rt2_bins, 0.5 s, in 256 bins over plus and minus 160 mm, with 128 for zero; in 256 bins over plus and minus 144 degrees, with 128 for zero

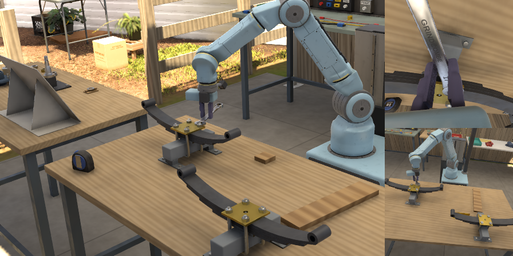R 451 -311 124, 2 0 -100, -45 90 -1, 18. Camera 1645 1115 824, -57 -73 -37, -77 64 -7

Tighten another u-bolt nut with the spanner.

0 132 135 128 128 128 125 255
